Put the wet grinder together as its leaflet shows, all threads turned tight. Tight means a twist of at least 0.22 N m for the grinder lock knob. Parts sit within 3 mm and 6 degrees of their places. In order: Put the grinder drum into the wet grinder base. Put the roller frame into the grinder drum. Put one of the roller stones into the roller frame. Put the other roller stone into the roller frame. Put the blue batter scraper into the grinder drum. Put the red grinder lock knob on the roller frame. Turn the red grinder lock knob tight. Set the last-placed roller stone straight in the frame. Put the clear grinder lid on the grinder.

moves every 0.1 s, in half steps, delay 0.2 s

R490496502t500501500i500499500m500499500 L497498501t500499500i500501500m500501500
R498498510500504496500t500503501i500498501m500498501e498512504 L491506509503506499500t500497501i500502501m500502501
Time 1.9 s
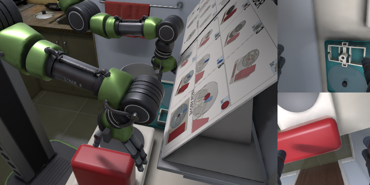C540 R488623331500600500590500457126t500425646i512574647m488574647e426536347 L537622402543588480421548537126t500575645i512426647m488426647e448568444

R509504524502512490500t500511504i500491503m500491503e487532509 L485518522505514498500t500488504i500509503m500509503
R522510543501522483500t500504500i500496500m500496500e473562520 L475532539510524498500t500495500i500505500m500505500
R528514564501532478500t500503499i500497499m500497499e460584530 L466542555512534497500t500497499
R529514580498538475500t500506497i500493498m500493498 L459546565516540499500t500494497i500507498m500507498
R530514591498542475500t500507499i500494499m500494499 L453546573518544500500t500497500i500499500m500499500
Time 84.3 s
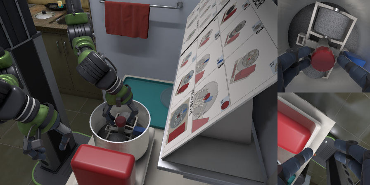C540 R443620332500600500409500459035t500473645i512525646m488525646e386603390 L486638376500600500600500510044t500532646i512470647m488470647e438592455

L498498504500422500500t500495500i500505500m500505500
L498500504500408500500t500495500i500505500m500505500
L499498502501462498500t500495500i500505500m500505500
L499498502501538498500i500502500m500502500
L498498504500602500500t500488496i500509498m500509498
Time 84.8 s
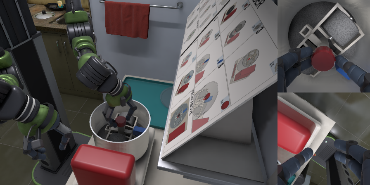C540 R443620332500600500409500459035t500473645i512525646m488525646e386603390 L486638376500600500584501555035t500527646i512474646m488474647e441588448

L499498506500632500500t500479492i500516495m500515495
L499498506500642500500t500479492m500515495
L498498504499646497500t500486495i500510497m500510497
L497496505499646497500t500496499i500503499m500503499
L497496505497632496500t500501500i500499500m500499500
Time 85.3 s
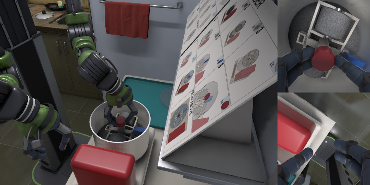C540 R443620332500600500409500459035t500473645i512525646m488525646e386603390 L486638376498600501599502487030t500524645i512477646m488477646e438595460

L500496504496556498500t500502500i500497500m500497500
L500498504498468499500t500503500i500496500m500496500
L499498502498400499500t500503500i500495500m500495500
L500498500498374499500t500504500i500495500m500495500
L500498500499388497500t500503500
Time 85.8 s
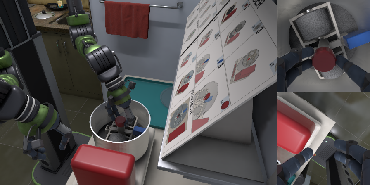C540 R443620332500600500409500459035t500473645i512525646m488525646e386603390 L486638377499600501584501445038t500529645i512474646m488474646e437596463

L502496501499414497500t500501500
L499496502501436498500
L499498502501448498500
L499496502501450498500
L499498502500446500500t500496500i500504500m500504500
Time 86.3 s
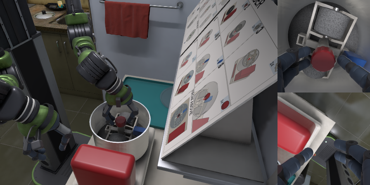C540 R443620332500600500409500459035t500473645i512525646m488525646e386603390 L486638376500600500600500510045t500532645i512470646m488470646e438592455

L499498502500422500500t500495500
L499500502500400500500t500495500i500504500m500505500
L501498503500416500500t500495500i500504500m500505500
Lt500496500i500504500m500504500
Lt500496499i500503500
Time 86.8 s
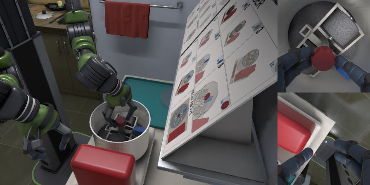C540 R443620332500600500409500459035t500473645i512525646m488525646e386603390 L486638376500600500582500557036t500527645i512474646m488474646e442587447

L497498505500494500500t500486495i500511497m500511497
Lt500477490i500518494m500518494
Li500518494m500518494
Lt500479492i500518494m500519494
L496496503500524500500t500483495i500515496m500515496
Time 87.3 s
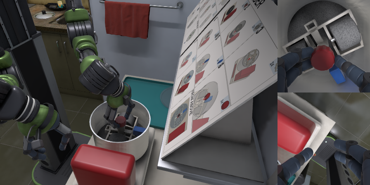C540 R443620332500600500409500459035t500473645i512525646m488525646e386603390 L486638376500600500573500569031t500524644i512475646m488475646e442586445

L496496503500568500500t500485496i500513497m500513497
L496498503500608500500t500487496i500512497m500512497
L498498504501634498500t500487496i500510497m500510497
L497498505501644498500t500488496
L497498505499646497500t500489497i500509498m500509498
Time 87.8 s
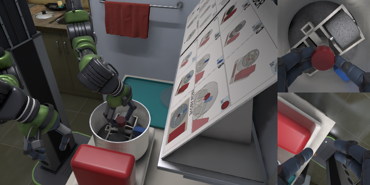C540 R443620332500600500409500459035t500473645i512525646m488525646e386603390 L486638376499600500593501537031t500525645i512476646m488476646e439591452

L497498505499648497500t500494499i500504499m500504499
L499498506498648499500t500499500i500499500m500499500
L499498506496598498500t500501500i500498500m500498500
L500498504496510498500t500501499i500497500m500497500
L499498502498430499500t500502499i500495500m500496500
